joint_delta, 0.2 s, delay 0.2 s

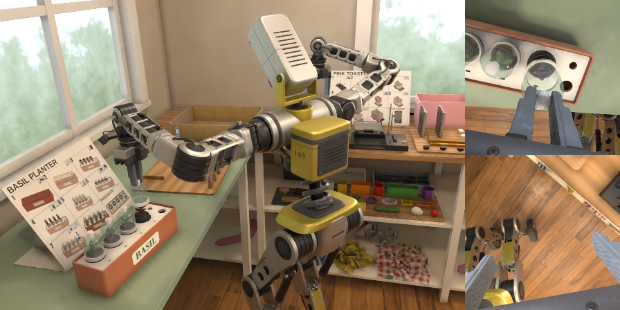R joints 3 106 31 119 -58 110 -141, 281 -350 1116, 0 0 -100, 0 -100 0, 110. L joints 75 123 -59 113 105 -104 24, 185 530 1038, -1 0 -100, 50 -87 -1, 16. Torso joints 372. Base. Camera -924 927 1583, 76 -52 -39, -58 -81 -6

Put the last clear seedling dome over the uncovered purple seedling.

R500502501498501500499500 L491507501494504508486484
